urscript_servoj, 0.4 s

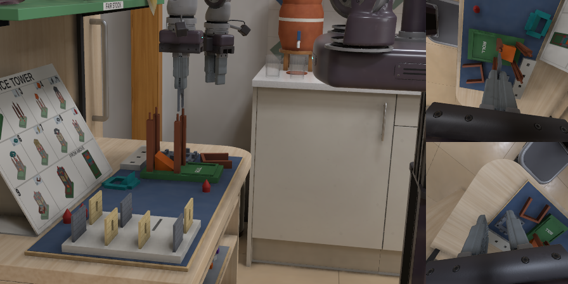R joints 8 15 48 88 0 28 -57, 420 -238 208, 1 0 -100, -76 65 -1, 32. L joints -23 35 18 91 0 36 -64, 455 20 234, 0 0 -100, 100 4 0, 3. Torso joints 893. Base. Camera 112 1452 467, 18 -95 -25, -98 -19 2
servoj([0.1335, 0.2592, 0.8325, 1.5430, -0.0012, 0.4954, -1.0009]) # right
rq_move(168) # right
servoj([-0.4057, 0.6086, 0.3117, 1.5864, -0.0064, 0.6323, -1.1207]) # left
rq_move(247) # left
set_torso([0.893])
set_base([0.000, 0.000, 0.0000])

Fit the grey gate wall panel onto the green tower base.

servoj([-0.4048, 0.6263, 0.3214, 1.5811, -0.0068, 0.6100, -1.1214]) # left
rq_move(255) # left
set_base([0.000, 0.000, -0.0001])
